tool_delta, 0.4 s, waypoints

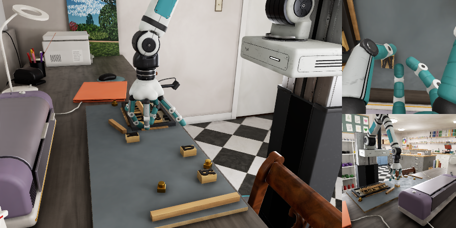R -73 355 805, -1 100 1, -53 0 -85, 25, tips 0 -21 146, 112 -36 129, 12 17 146, -12 17 147, -113 -37 129. Base. Camera 436, 0 37 93, 100 -1 0

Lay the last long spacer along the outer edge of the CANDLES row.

R612619505499501453501t500499500i500500500m500500500r500500500l500500500
